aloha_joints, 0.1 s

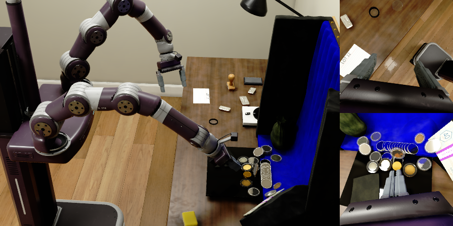R joints 1 53 20 54 -133 -18 -60, 727 -156 80, 63 20 -75, 31 -95 0, 4. L joints 31 35 2 106 39 44 58, 457 314 113, 22 -38 -90, -87 -49 -1, 94. Torso joints 615. Camera 616 -1514 1285, -8 81 -58, 100 9 -1
[0.541, 0.617, 0.034, 1.855, 0.681, 0.763, 1.013, 1.00, 0.025, 0.928, 0.353, 0.947, -2.318, -0.306, -1.056, 0.04, 0.615]

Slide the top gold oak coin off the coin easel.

[0.540, 0.617, 0.034, 1.855, 0.681, 0.763, 1.013, 1.00, 0.009, 1.113, 0.186, 0.859, -2.478, -0.349, -0.877, 0.07, 0.615]
